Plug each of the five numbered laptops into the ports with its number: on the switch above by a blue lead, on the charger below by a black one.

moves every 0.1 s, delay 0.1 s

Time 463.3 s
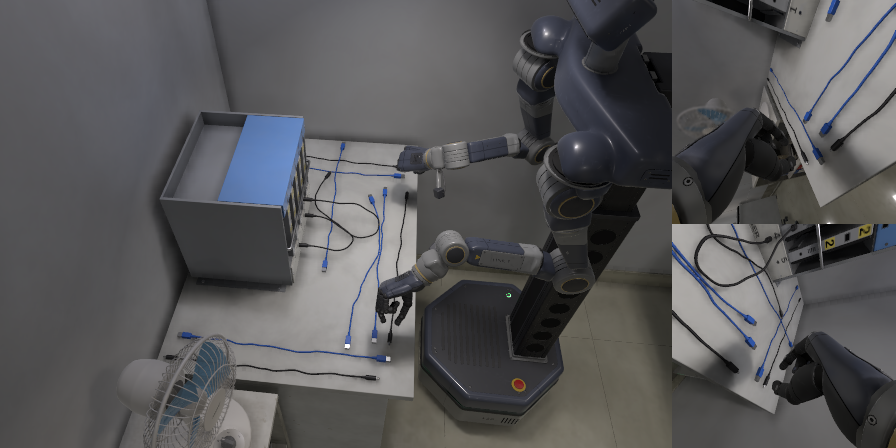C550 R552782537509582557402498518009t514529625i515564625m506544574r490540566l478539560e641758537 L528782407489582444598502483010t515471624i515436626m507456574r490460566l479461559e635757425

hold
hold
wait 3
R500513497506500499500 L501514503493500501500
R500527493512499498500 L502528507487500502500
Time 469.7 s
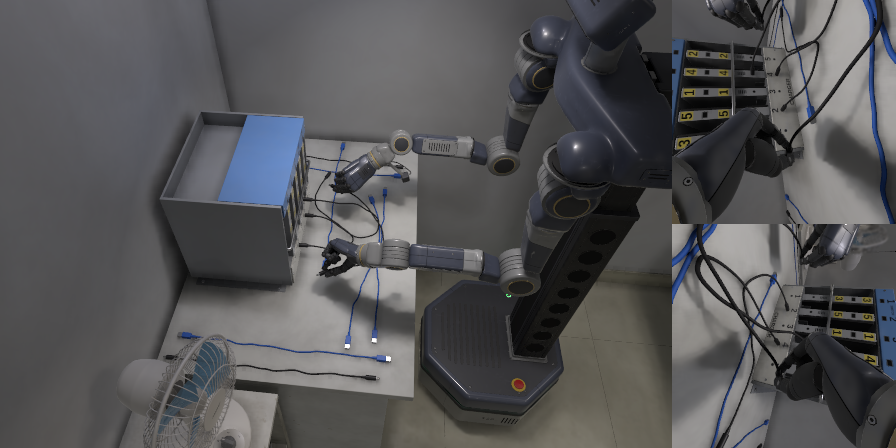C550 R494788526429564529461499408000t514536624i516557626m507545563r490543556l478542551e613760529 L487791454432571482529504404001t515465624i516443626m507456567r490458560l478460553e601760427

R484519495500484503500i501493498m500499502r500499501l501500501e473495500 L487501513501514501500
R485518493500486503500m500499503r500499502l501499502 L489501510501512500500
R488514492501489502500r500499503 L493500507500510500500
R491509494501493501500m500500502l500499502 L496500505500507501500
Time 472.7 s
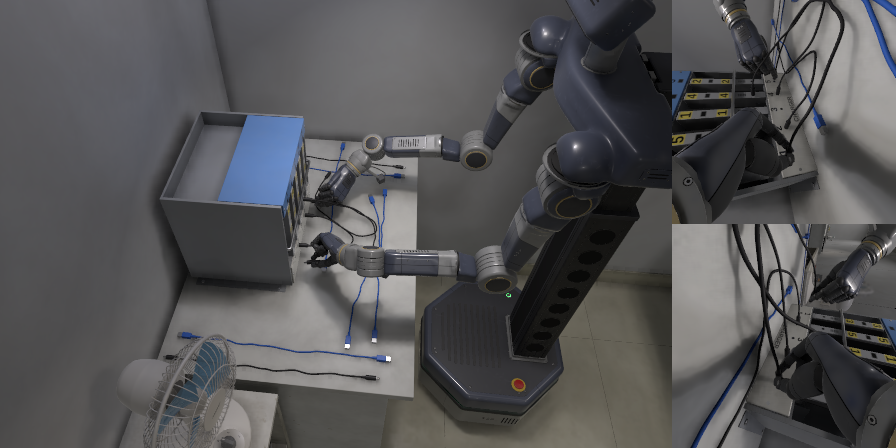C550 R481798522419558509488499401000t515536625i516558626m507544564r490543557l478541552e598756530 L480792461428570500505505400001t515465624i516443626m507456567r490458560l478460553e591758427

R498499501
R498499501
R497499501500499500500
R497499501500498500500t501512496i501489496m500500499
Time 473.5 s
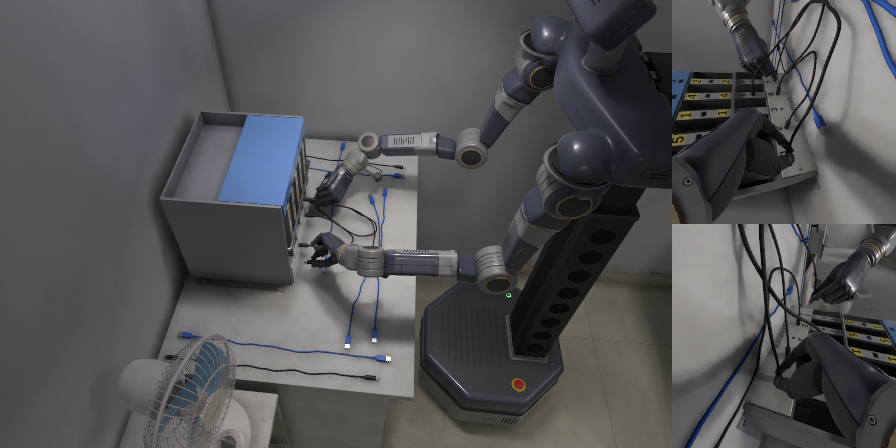C550 R479798522419558505493499400000t516537625i516558626m507545564r490542556l478542551e594755531 L480792461428570500505505400001t515465624i516443626m507456567r490458560l478460553e591758427

R497498502i503481493r499501499
R498498501500500501500
R497498501t499518493
hold
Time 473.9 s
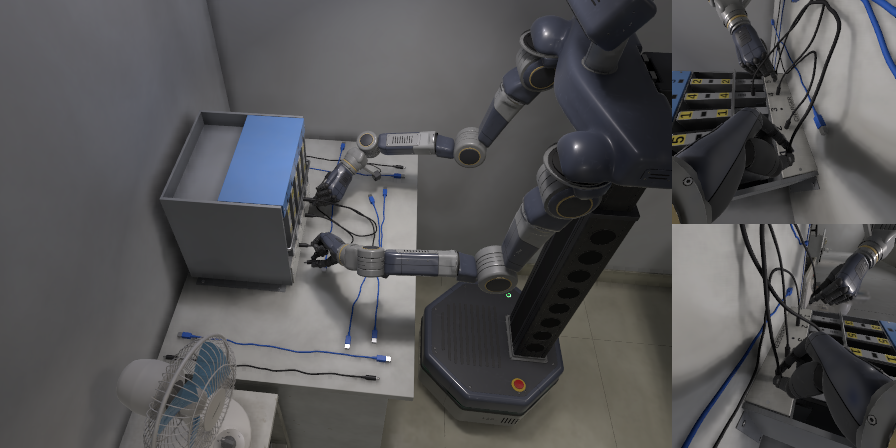C550 R479798522419558503495498400000t516538625i516558626m507546563r490543556l478542551e593754532 L480792461428570500505505400001t515465624i516443626m507456567r490458560l478460553e591758427

hold
R500499500
R503500500t499513496i502485495
Rt500504499i501495499
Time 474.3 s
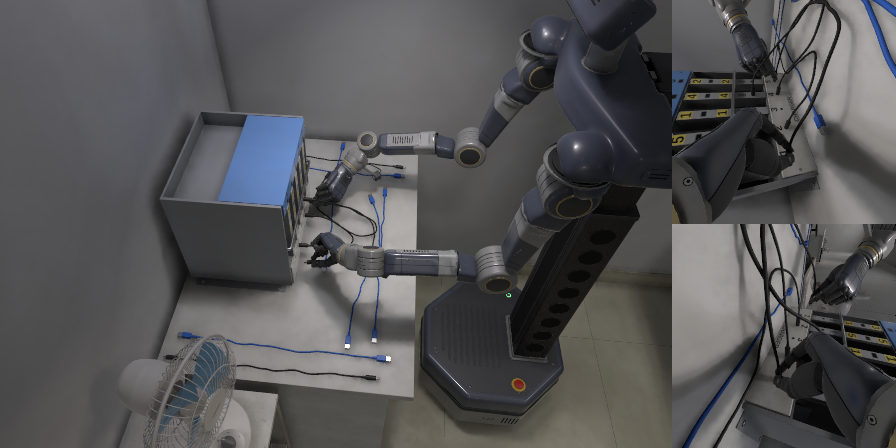C550 R479798522419558504494498400000t516538624i516558627m507546563r489543556l478542551e594754532 L480792461429570500505505400001t515465624i516443626m507456567r490458560l478460553e591758427

Rt501499500i500501500
Rt501498500i500502500
Rt501497500i500503500
Rt501497500i500504500
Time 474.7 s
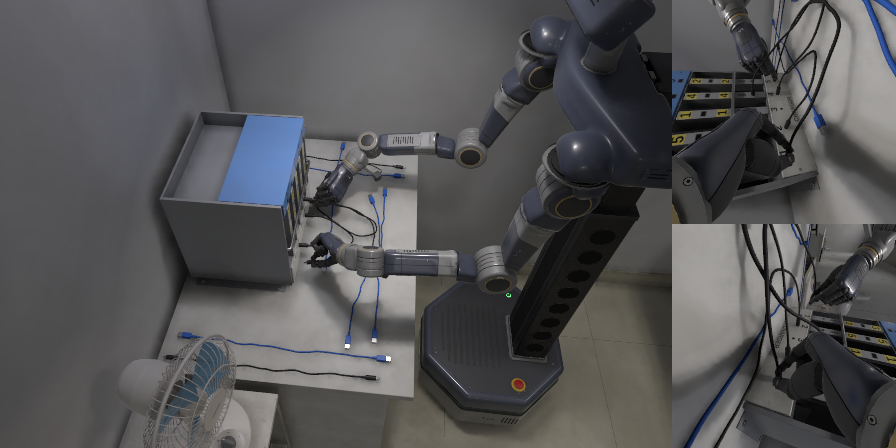C550 R480798523418558504494498400003t516535625i516560627m507546563r489543556l478542551e594755532 L480792461428570500505505400001t515465624i516443626m507456567r490458560l478460553e591758427

Rt499494499i499505499m500498504r500498504l501498503
Rt499496500i499503499m500499504r500499503l500499503
Rt499497500m500500505r500498507l501498505
Ri500499500m500500503r500500504l500499503
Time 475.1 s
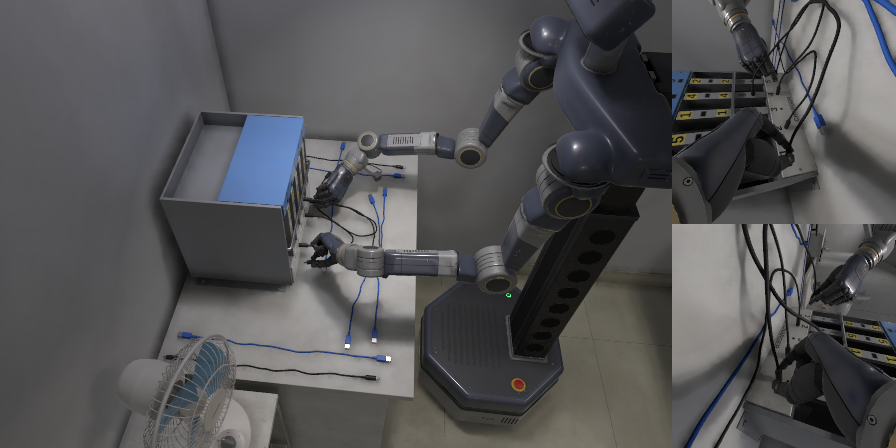C550 R480798523418558504494498400009t516530625i515565626m507544566r490542559l478541554e594755532 L480792461429570500505505400001t515465624i516443626m507456567r490458560l478460553e591758427

Rm500498505r500500504
R504500499500502500500r500500502l500500502
R507500498500504500500m499499504r500500502
R508499498500504500500r500500502l501500502
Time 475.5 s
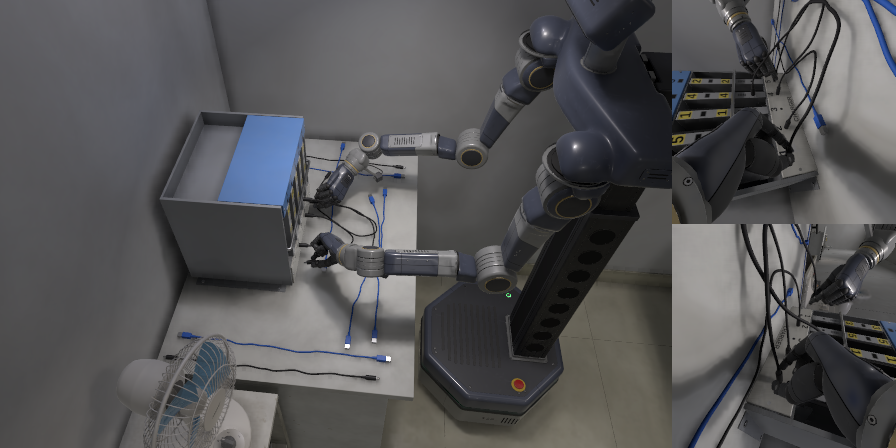C550 R481799522419558505492498400009t516529625i515564626m507542571r490541564l478539557e595755531 L480792461429570500505505400001t515465624i516443626m507456567r490458560l478460553e591758427

R508499498500503500500
R505499498500502500500m500501501r500499501l501500501
Rm500501501l500500501
Rm500501501r500499501
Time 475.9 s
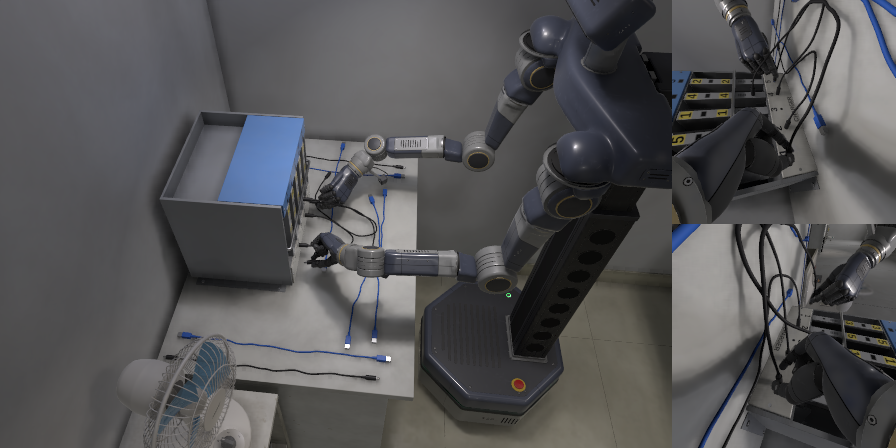C550 R483798522419558509488498401009t516529625i515564626m506543573r490541565l479539559e600757530 L480792461428570500505505400001t515465624i516443626m507456567r490458560l478460553e591758427

hold
hold
R500501501
R499502501
hold
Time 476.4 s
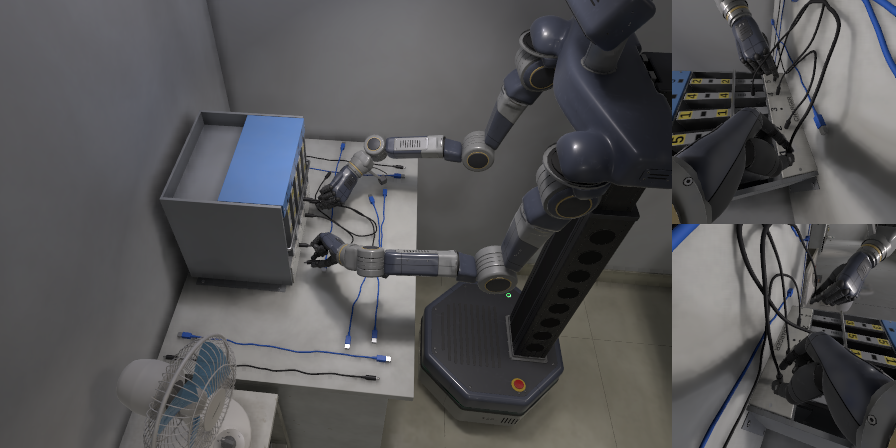C550 R483799522419558509488498401009t516529625i515564626m506543574r490540566l478539559e599757530 L480792461428570500505505400001t515465624i516443626m507456567r490458560l478460553e591758427

hold
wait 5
Rt500506500i501493500
R502499500
Rt500506500i501493500
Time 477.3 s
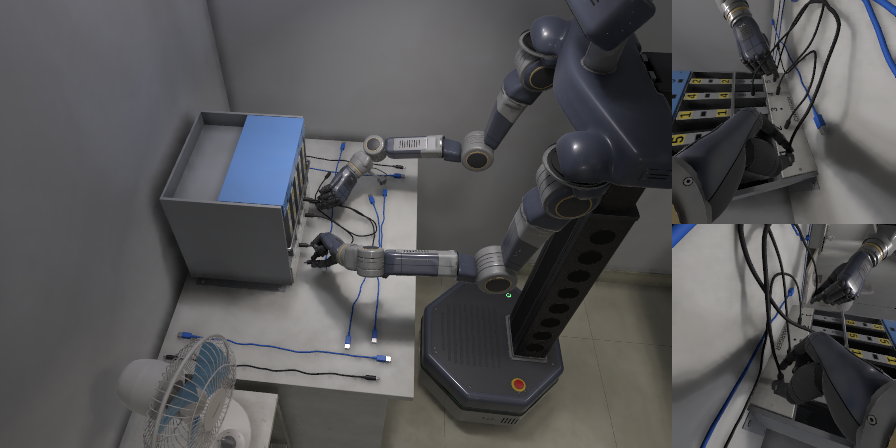C550 R482799522419558509488498401007t516530625i516563626m506543574r490540566l478539559e599756530 L480792461429570500505505400001t515465624i516443626m507456567r490458560l478460553e591758427

Rt499506499i500493499
Rt499505499i500493499
Rt500501499i500497499
Rt501508498i502491497m500500499r500500499l501500499
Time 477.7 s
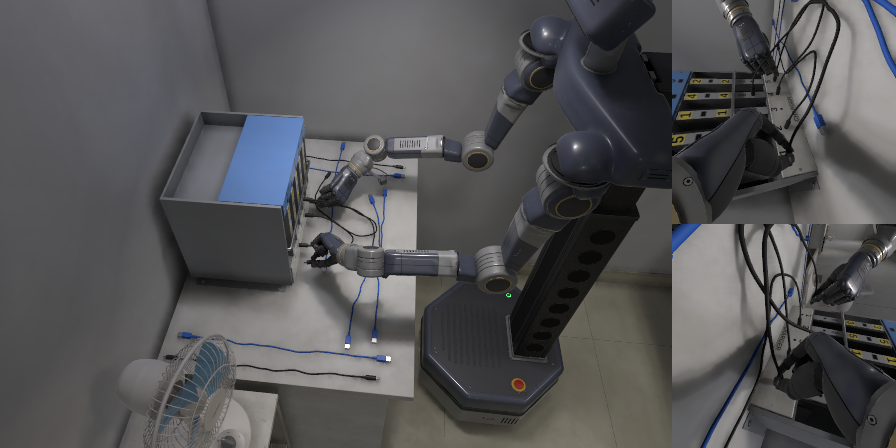C550 R483799522419558509488498401000t515536625i516555626m506543574r490540566l478539559e599757530 L480792461429570500505505400001t515465624i516443626m507456567r490458560l478460553e591758427

R500499500t502515495i503485494m500500497r500500497l501500497
Rt502520493i504480492
Rm500500497r500500497
R500498500m500500497r500500497l501501498
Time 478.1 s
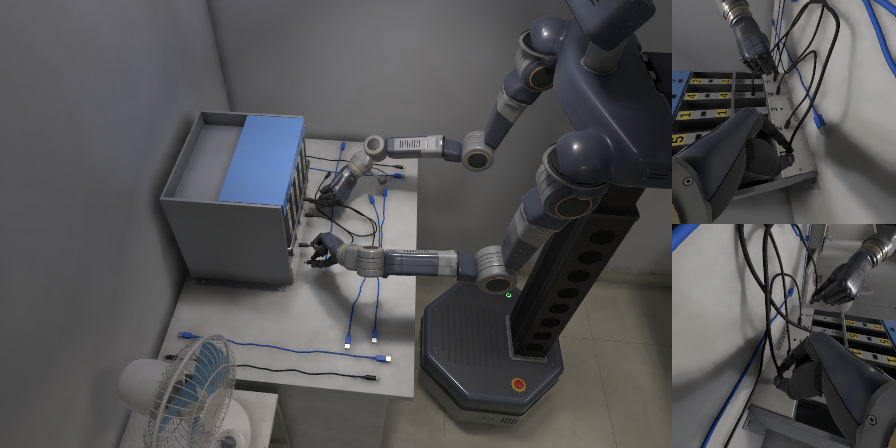C550 R483799522419558509488498401000t515537624i516553626m506544571r490540563l479539557e599757530 L480792461428570500505505400001t515465624i516443626m507456567r490458560l478460553e591758427

R497498500t502520493m500500497l501501498
R495497501m500500497r500500497l500501498
R494496502
R492496502i504480491m500500497r500501497l500500498
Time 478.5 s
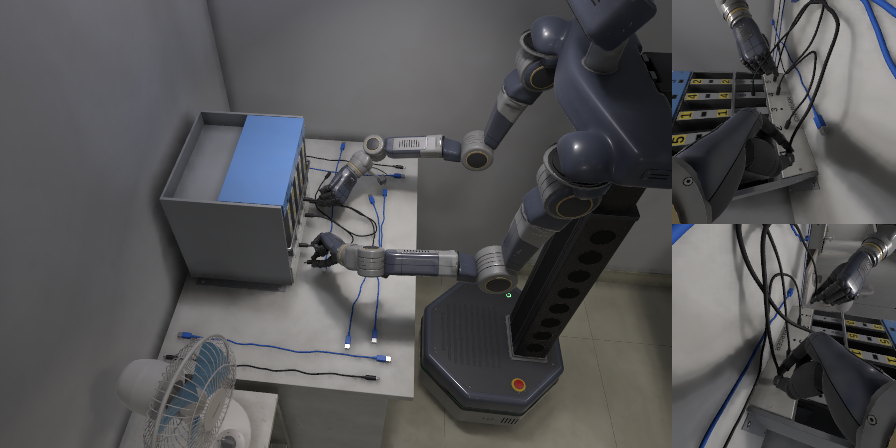C550 R482799522419559508489498401000t516537625i516553626m506544568r490540560l479541554e598756530 L480792461428570500505505400001t515465624i516443626m507456567r490458560l478460553e591758427

R491497503
R490497504m500500497r500501498l500501498
R489496504
R491497503m500501498r500501498l500501498
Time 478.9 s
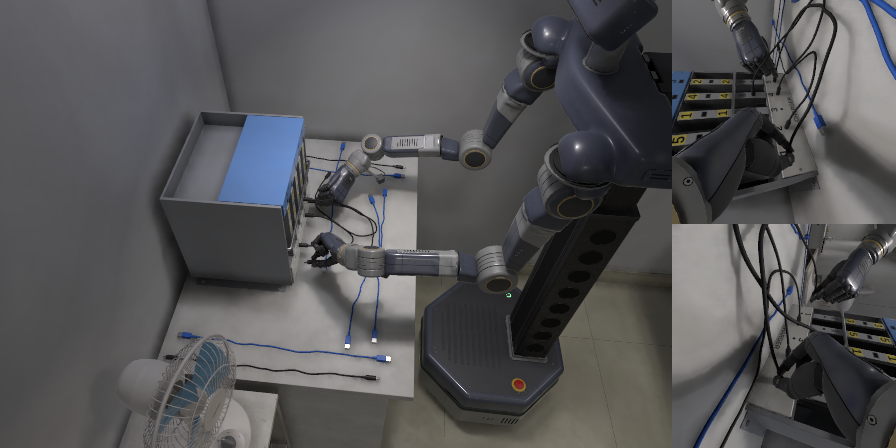C550 R481799522420559508489498401000t517537625i516553626m506544565r490541558l478541552e597756531 L480792460428570500505505400001t515465624i516443626m507456567r490458560l478460553e591758427

hold
R492497504
Rr500502499
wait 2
R498499501t500518493i503483493
